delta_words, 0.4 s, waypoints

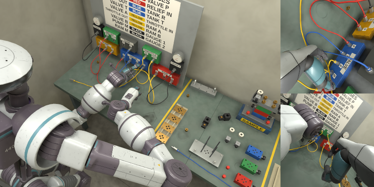R -17 1120 782, 23 90 36, 51 -43 75, 19, tips 24 31 133, 26 86 135, 9 55 93. L -16 1148 1052, 73 8 68, 27 -94 -19, 93, tips 21 -3 153, 34 -117 155, 9 -114 154. Base. Camera 2067, 1 80 59, 100 -2 0

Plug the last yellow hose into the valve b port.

R right 1 up 1 tipaway 0 open 1t500500500i500500500m500500500 L right 4 down 7 near 1 close 32t500483500i500516500m500518500 B500500500
